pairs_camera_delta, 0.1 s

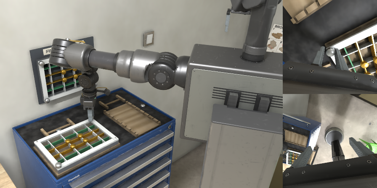R 427 -274 1237, -3 87 49, 96 15 -22, 110. L -249 113 1431, -3 87 48, 0 48 -88, 31. Base. Camera 850, 3 -87 -49

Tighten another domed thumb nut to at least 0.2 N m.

R: position x=+0 y=+0 z=+0 | L: position x=+0 y=+0 z=-1 rotation rx=+0.6 ry=-21.8 rz=-12.2 | base forward=+0 left=+0 turn_left=+0.0
